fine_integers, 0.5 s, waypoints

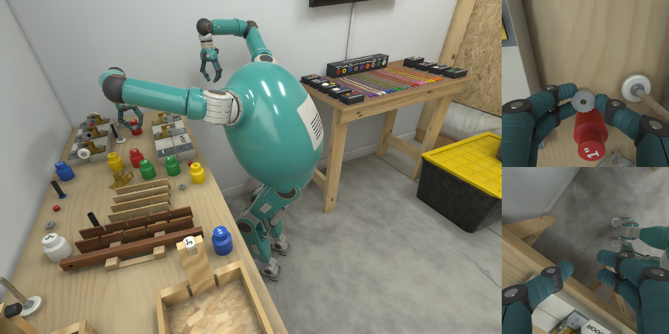R 356 -201 1062, 0 0 -100, -100 1 0, 25, tips 0 -22 145, 12 20 147, -12 20 147. L 603 151 932, 0 0 -100, 78 63 0, 17, tips 0 17 145, 12 -17 147, -12 -16 147. Base. Camera -387 948 1443, 36 -73 -57, -92 -40 -7
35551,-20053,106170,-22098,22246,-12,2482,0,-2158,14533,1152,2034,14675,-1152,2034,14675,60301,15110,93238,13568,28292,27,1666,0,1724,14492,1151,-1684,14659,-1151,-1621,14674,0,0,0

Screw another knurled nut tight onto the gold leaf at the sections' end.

35542,-20064,106171,-22097,22245,-14,2449,0,-2145,14506,1151,2009,14685,-1152,2009,14685,59973,13442,96989,22298,22091,17,170,0,812,14159,1151,-1001,14369,-1151,-817,14394,7,6,-1
